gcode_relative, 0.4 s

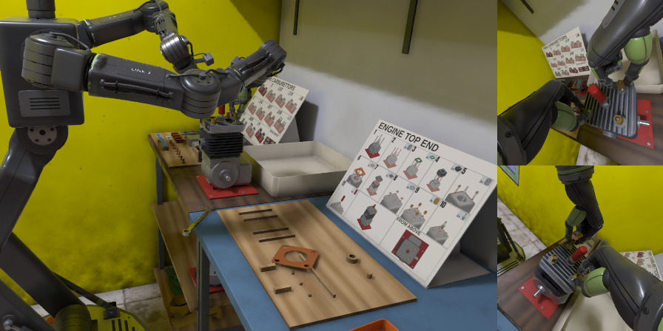R 530 -33 252, -7 6 -100, -28 96 8, 1, tips 15 36 124, 16 59 125, 7 45 63, -10 42 56, -22 42 51. L 458 40 252, 9 1 -100, -78 -62 -7, 1, tips 16 -35 124, 16 -58 125, 6 -45 63, -10 -43 56, -22 -42 51. Base. Camera 113 -1225 559, 34 87 -35, 94 -35 4

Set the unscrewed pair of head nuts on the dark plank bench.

T1 G91 G1 X0.6 Y0.3 Z9.9 A0.0 B0.0 C0.0 S0.0
T2 G91 G1 X-0.1 Y-0.2 Z9.6 A0.0 B0.0 C0.0 S0.0
